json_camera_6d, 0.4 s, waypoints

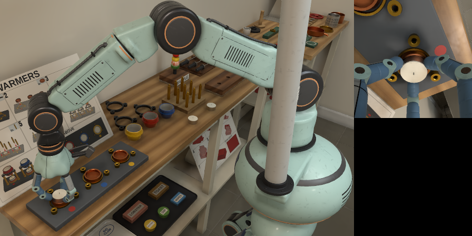R -311 199 918, -5 84 55, -11 54 -83, 34, tips 0 -24 147, 22 13 146, -22 13 146. Base. Camera 737, 6 -83 -55
{"arm": {"position": [-0.311, 0.199, 0.918], "rotation": [0.993, 0.103, -0.060, -0.106, 0.540, -0.835], "gripper": 0.034, "thumb": [0.000, -0.024, 0.147], "index": [0.022, 0.013, 0.146], "middle": [-0.022, 0.013, 0.146]}, "base": [0.000, 0.000, 0.000]}

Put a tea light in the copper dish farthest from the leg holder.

{"arm": {"position": [-0.311, 0.201, 0.919], "rotation": [0.993, 0.101, -0.061, -0.106, 0.543, -0.833], "gripper": 0.057, "thumb": [0.000, -0.035, 0.147], "index": [0.033, 0.019, 0.146], "middle": [-0.032, 0.018, 0.146]}, "base": [0.000, 0.000, 0.000]}
